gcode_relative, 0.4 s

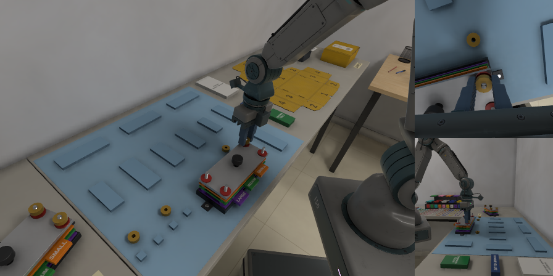R 370 -215 84, 0 0 -100, -71 -70 0, 23. Base. Camera 483 361 543, 0 -77 -63, -99 -8 9

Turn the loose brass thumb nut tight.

G91 G1 X0.0 Y0.0 Z0.0 A0.0 B0.0 C-51.5 S13.1
